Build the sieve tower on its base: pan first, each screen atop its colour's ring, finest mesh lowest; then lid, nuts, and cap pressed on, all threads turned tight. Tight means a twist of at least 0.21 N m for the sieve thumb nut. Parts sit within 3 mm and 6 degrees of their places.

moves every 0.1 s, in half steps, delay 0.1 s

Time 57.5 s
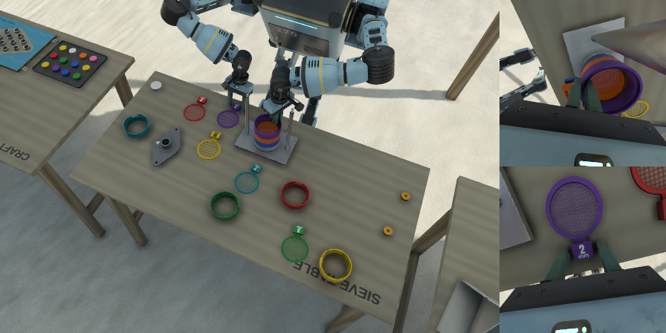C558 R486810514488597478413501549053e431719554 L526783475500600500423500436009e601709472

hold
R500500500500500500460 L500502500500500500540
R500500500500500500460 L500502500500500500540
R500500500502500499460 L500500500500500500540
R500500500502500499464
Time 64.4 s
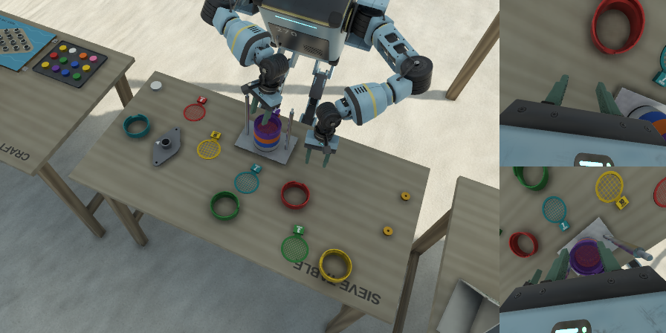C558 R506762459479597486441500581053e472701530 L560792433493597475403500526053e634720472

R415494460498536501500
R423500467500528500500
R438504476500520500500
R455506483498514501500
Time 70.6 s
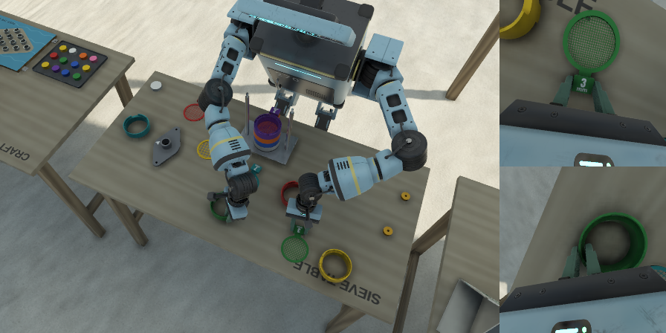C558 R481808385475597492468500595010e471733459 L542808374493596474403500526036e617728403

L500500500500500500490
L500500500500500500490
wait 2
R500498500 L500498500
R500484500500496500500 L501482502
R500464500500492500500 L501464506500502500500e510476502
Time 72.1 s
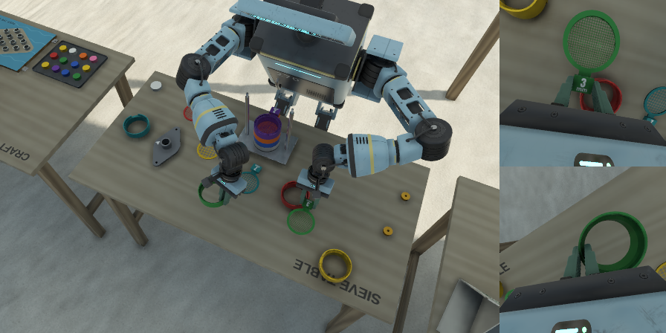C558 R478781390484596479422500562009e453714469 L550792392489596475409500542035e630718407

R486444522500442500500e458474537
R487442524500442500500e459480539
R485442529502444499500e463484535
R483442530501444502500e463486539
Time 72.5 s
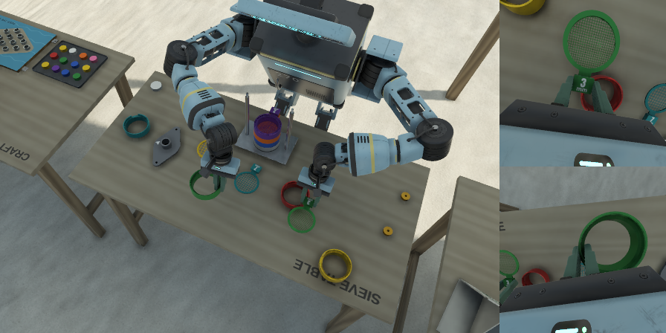C558 R475768395494596474403501523009e444709477 L551792393489596476409500542035e631719407

R483444534500444500500e467484537
R480442538502444499500
R475446542500450500500
R476454544501458502500
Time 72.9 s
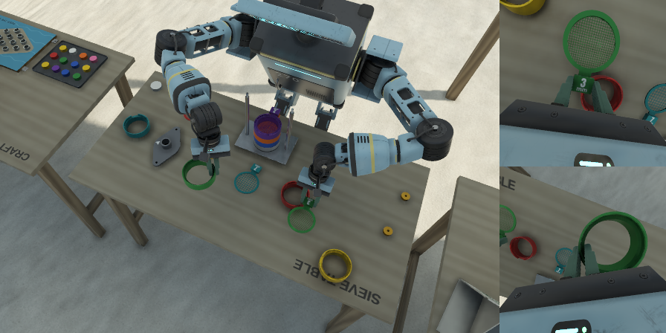C558 R472755402506597474402501481009e436706486 L551792393489596476409500542035e631719407

R480466538501470502500
R485480529500482500500
R491490515500492500500
hold
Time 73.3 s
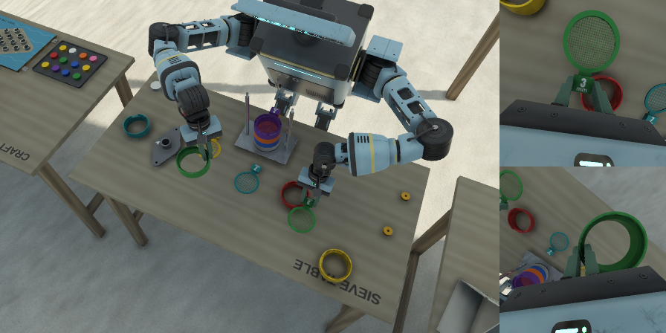C558 R467748410511596476409500458009e430705493 L551792393489596476409500542035e631718407

R500500500
hold
hold
hold
B496500500
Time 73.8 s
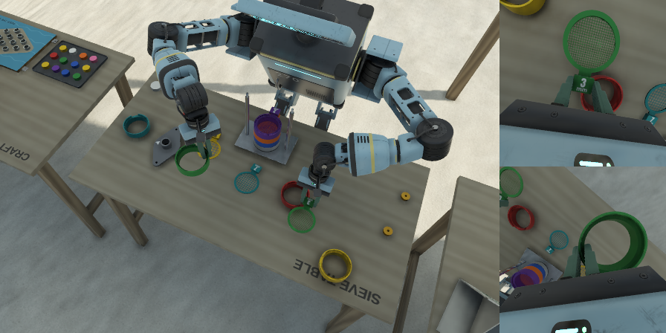C558 R467747411511597476409500458009e430705494 L551792393489596476409500542035e631718407

B486500500
B471500500
B457501500
B448501500
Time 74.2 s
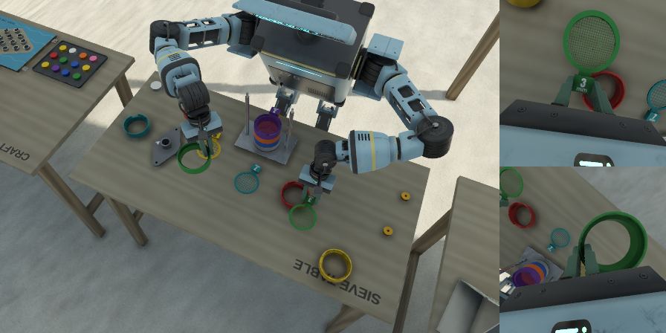C558 R469748415511597477409501458009e433705499 L553793398490597476409500542035e633718412

B444501500
B443501500
B447501499
B455501499
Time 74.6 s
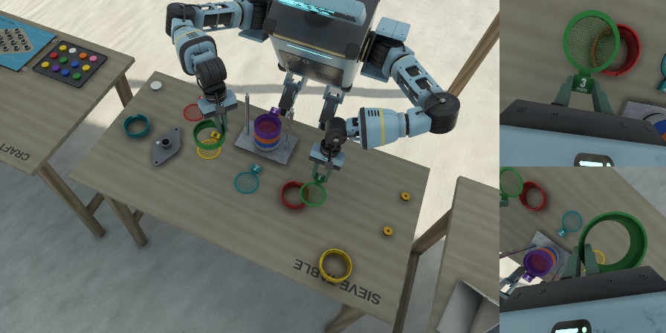C558 R480747438511597476409500458009e443705521 L564792420489596476409500542035e644718434

B468501500
B482500500
hold
hold
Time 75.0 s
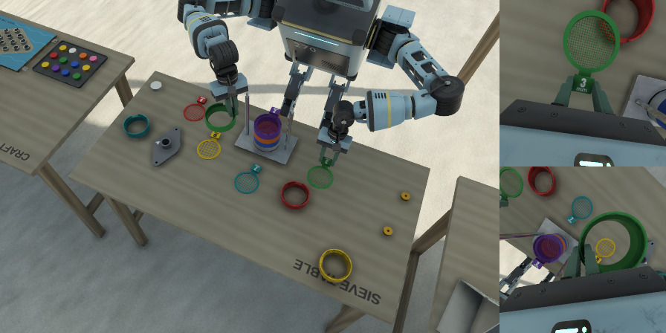C558 R487747452511596476409500458009e450705535 L570792434489596475409500542035e651718447

hold
hold
hold
hold
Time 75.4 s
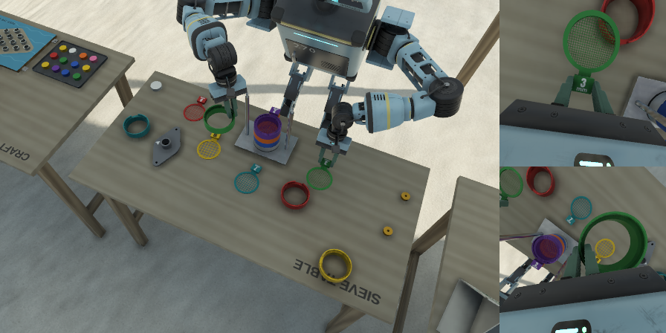C558 R486747451511597476409500458009e449705534 L570792433489596476409500542035e650718447

hold
R515508504
R534516511
R557528518
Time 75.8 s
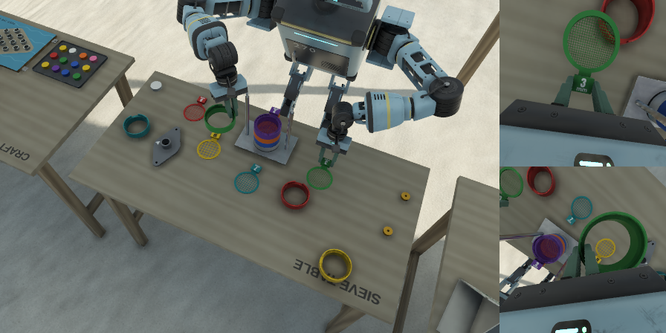C558 R487748452511597476409500458009e450705534 L570792434489596476409500542035e650718447

R575538523
R587546526
R590548529e518502476
R590550533e521498475
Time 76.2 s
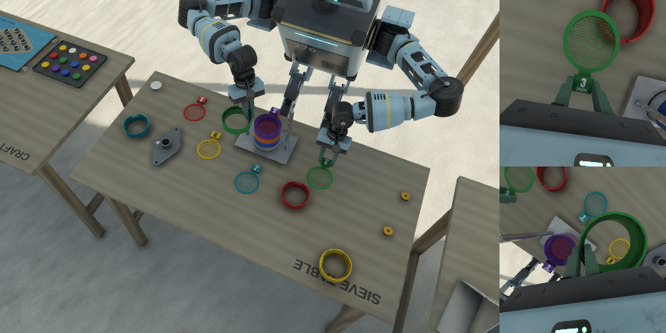C558 R503756457511597476409500458009e451706532 L570792434489596476409500542035e650718447

R588550538e521500475
R577546546
R560540549
R542530542
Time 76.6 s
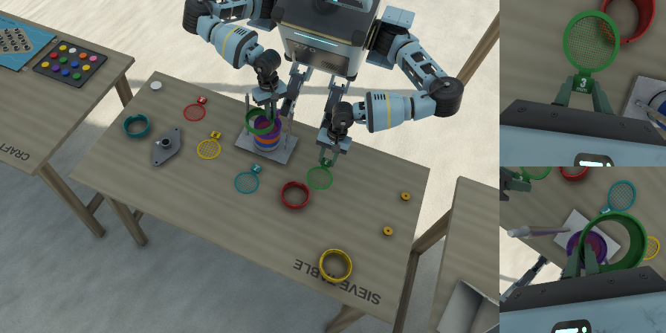C558 R522767466511597476409500458009e456707526 L570792434489596476409500542035e650719447

R526522532
R512510516
hold
hold
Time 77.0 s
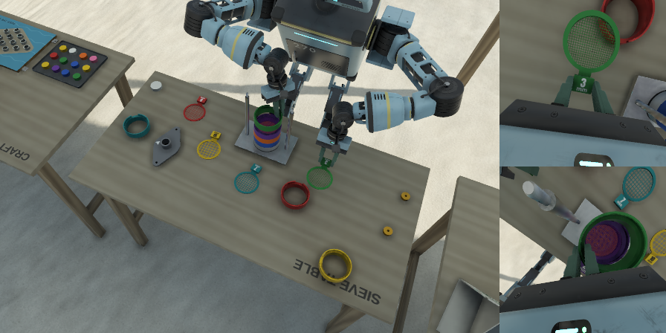C558 R528772473511597477409500458009e456708525 L570792434489596476409500542035e650719447

hold
hold
R500508500500502500500
R500518500498504501500
R500520500
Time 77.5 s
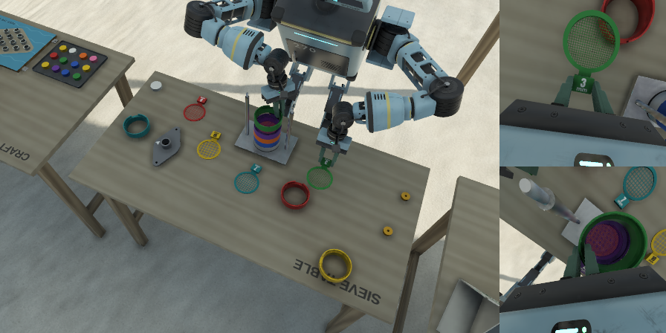C558 R528773473511597477409500459009e456708525 L570792434489596476409500542035e650719447

R500514500
R500512500e504496498
R500510500e504496498
R500506500
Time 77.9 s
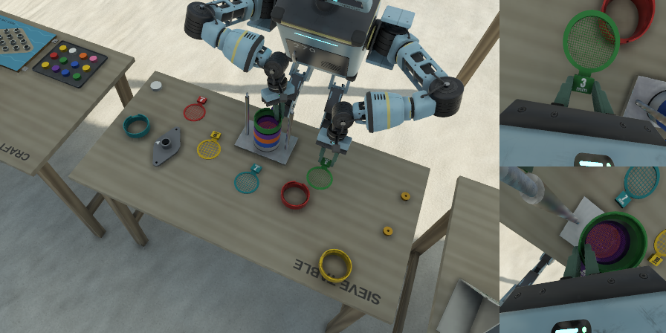C558 R528776473511596476409500459009e457709524 L570792434489596476409500542035e650719447

R500508500
R500508500
R501506502
hold
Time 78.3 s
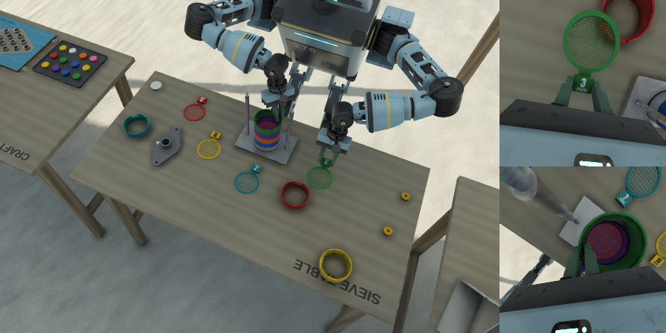C558 R528778473511596476409500459009e457710524 L570792434489596476409500542035e650719447

hold
hold
R500500500500500500540
R500500500500500500540
R500500500500500500534
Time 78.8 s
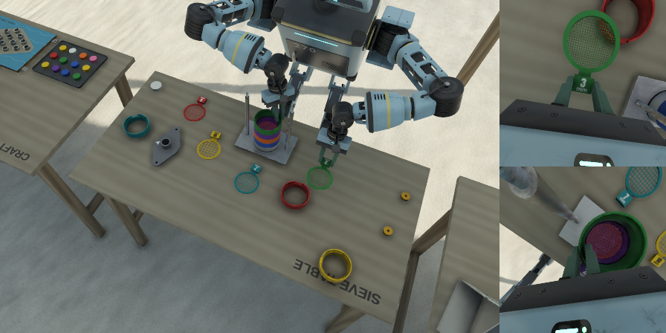C558 R528778473511596476409500459019e457710524 L570792434489596476409500542035e650719447

hold
hold
hold
L496494506
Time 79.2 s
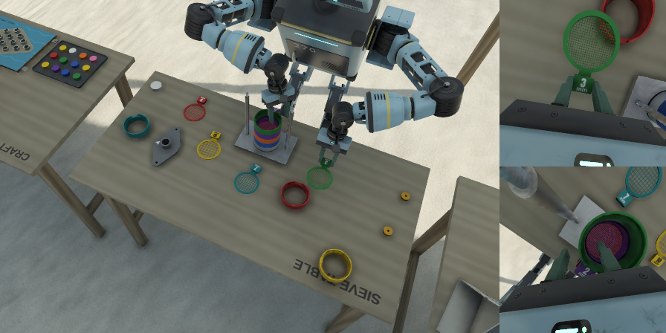C558 R528778473511596476409500459053e457710524 L570792434489596476409500542035e650719447

L489484518
R500492500 L482470537
R500478500 L480456560
R498462501 L483448578
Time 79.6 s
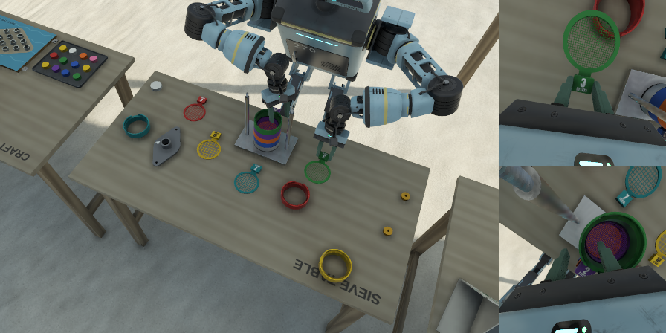C558 R528777473511596476409500459053e457709524 L567788440489596476409500542035e649717447

R495450504500502500500 L492446592e480460505
R483452517500506500500 L499448598e477456506
R465464534500510500500 L501452601e472458506
R445478548500514500500 L494456602e459458506
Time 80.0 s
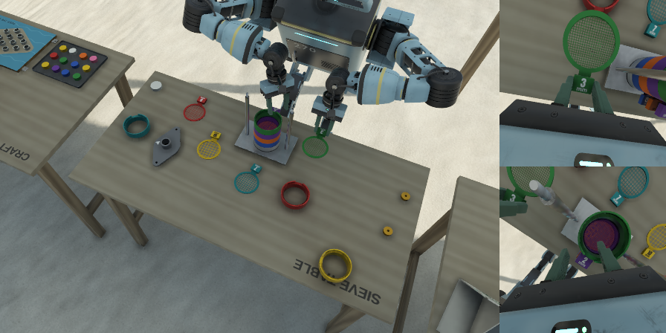C558 R525767475510596475407500462053e456705527 L566776460489596475409501542035e644709448

R428496558502518499500 L486458603e442456507
R420510559500522500500 L472460601e419452511
R416522557500526500500 L454468596e401454515
R416530552501528502500 L434476581e388466521
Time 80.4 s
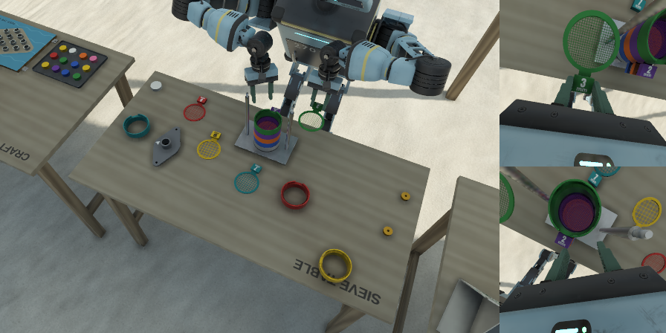C558 R510767488506596474403500476053e445705543 L562767482489596475409501542035e631699450

R415538549501528502500 L416486566e385478527
R414544542500528500500 L403492538e396490528
R416546541502530499500 L398498508e418504523
R417548541503530501500 L400504480e436516514
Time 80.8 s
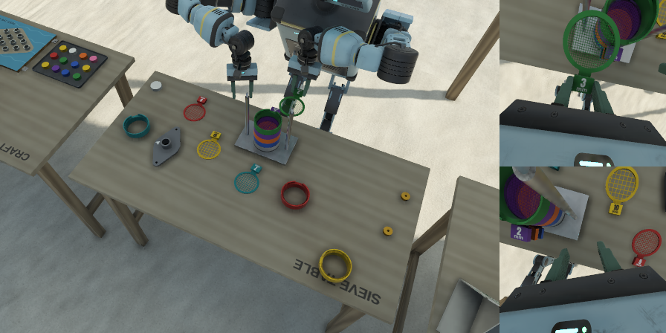C558 R491775498501596473400500497053e435712561 L543764494490596475409501542035e607693456

R418550542501530502500 L413508459e457520507
R417548545500530500500 L434508453
R419546549500528500500 L457506460
R420542551501526502500 L476502472
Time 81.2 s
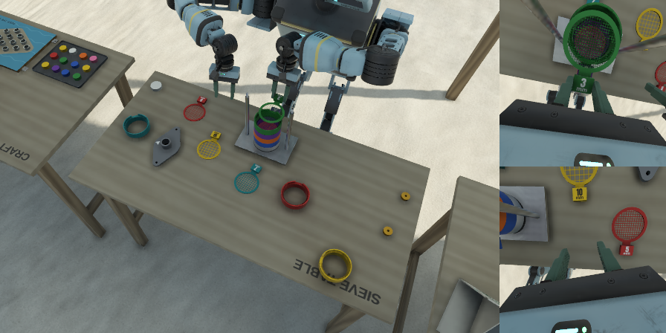C558 R474786507495597475402501520053e432721581 L526766486490597476409501542035e596697458

R420542555501524502500
R425540552500520500500 L498500496
R432536547500516500500
R446528536501512502500
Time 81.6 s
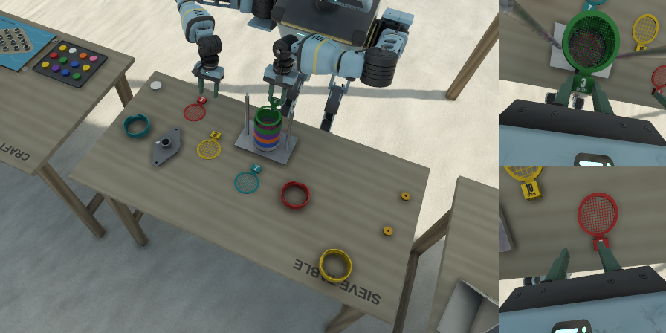C558 R457795519491597476407501536053e434730601 L524766484489596476409501542035e595698458

R463518524501508502500
R478512515
R490504507
hold
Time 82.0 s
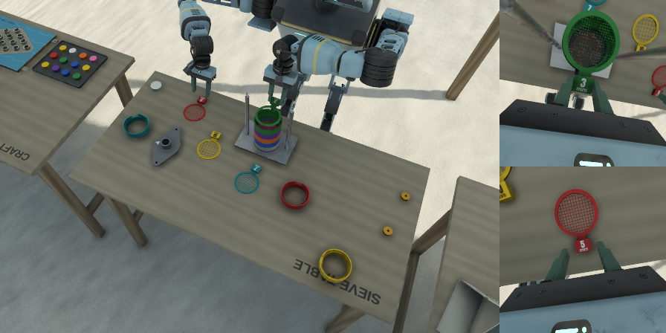C558 R450799523489597476409500541053e436732609 L524766484489596476409501542035e595698458

hold
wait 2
L501508502505498497500
L501514502509498496500
L500516500507498497500
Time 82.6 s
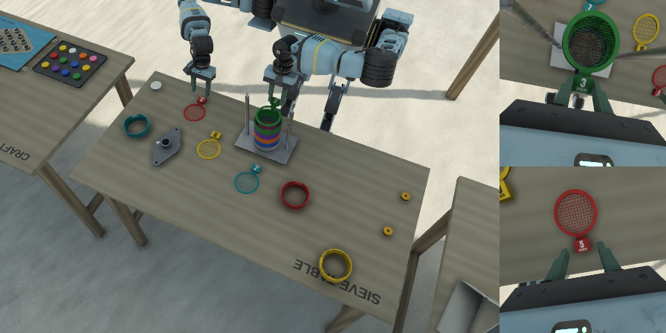C558 R450799523489597476409500541053e436732610 L524767484490597477409501541035e595699457

L500516500
L499512498
L499510498
L499510498496500502500
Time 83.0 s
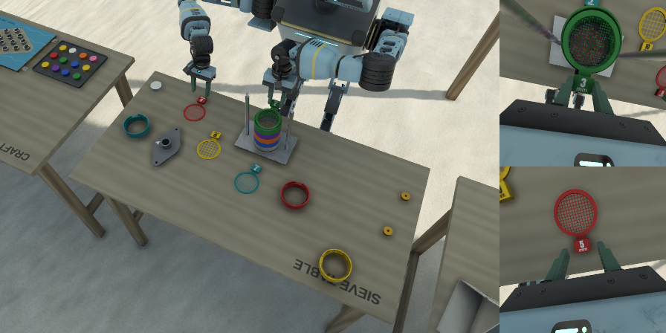C558 R450799523489597477409500541053e436732610 L524770484492598480409501541035e594702456

L500510500495500503500
L501510502495502503500
L501508502495502503500
L500506500
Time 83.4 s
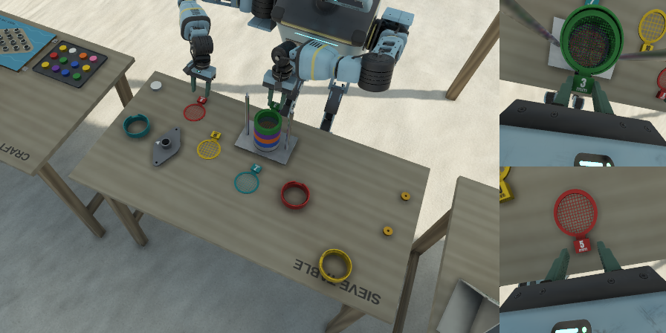C558 R450799523489597476409500541053e436732610 L524772484490597477409501541035e594702457

hold
hold
hold
L500500500500500500518
